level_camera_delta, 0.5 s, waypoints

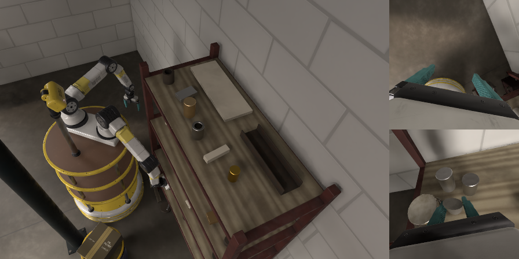R -62 2174 1090, 61 72 34, 50 0 -87, 45. L -470 1964 1715, 0 100 0, 94 0 -33, 110. Camera 2265, 3 80 60, 100 -4 0

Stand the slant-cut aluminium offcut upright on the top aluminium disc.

R480484534502481498494 L500500500500500500500
